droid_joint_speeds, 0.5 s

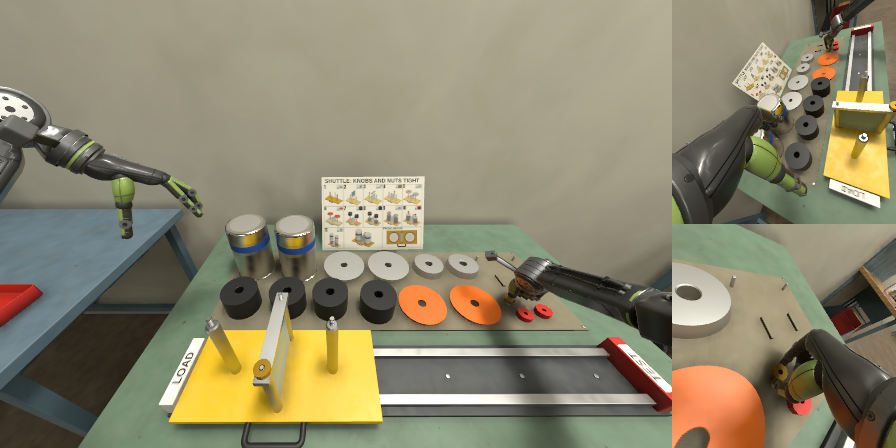R joints 83 56 -117 61 60 -46 84, 565 -556 18, 1 0 -100, 59 -80 0, 12, tips 15 27 124, 15 64 125, 6 44 70, -10 41 62, -21 40 56. L joints 85 59 -46 76 108 -101 -20, 474 335 374, -19 -15 -97, -64 77 0, 96, tips 15 12 123, 21 -106 124, 4 -106 125, -13 -107 122, -28 -104 102. Torso joints 396. Base. Head 0 34. Camera 112 0 617, 82 0 -57, 0 -100 0

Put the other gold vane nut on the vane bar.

[0.09, 0.07, 0.02, 0.13, -0.02, -0.08, -0.05, 1.00, 0.000, 0.000, 0.000, 0.002, -0.003, 0.000, 0.000, 0.000, -0.008, 0.000, 0.002, -0.008, -0.001, 0.002, -0.007, 0.00, 0.00, 0.00, 0.00, 0.00, 0.00, 0.00, 0.00, 0.000, 0.000, 0.000, 0.000, 0.000, 0.000, 0.000, 0.000, 0.000, 0.000, 0.000, 0.000, 0.000, 0.000, 0.000, 0.000, 0.000, 0.000, 0.000, 0.00, 0.00]
